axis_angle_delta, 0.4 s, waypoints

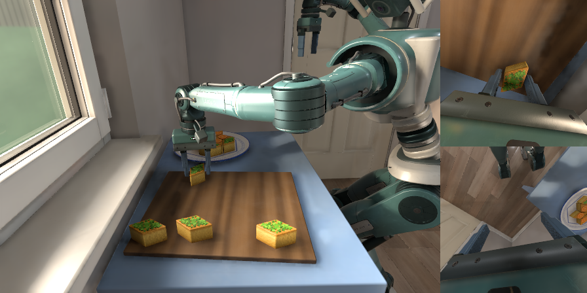R 337 -105 1068, 0 0 -100, 0 100 0, 110. L 371 505 804, 0 0 -100, 71 71 0, 49. Base. Camera -118 964 1163, 60 -69 -40, -77 -64 -5

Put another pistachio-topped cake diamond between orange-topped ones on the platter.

right position: 0.0 0.0 0.0
left position: 0.0 0.0 0.1; rotation: 0.84 -0.46 -0.29 0.6; gripper: 4.3
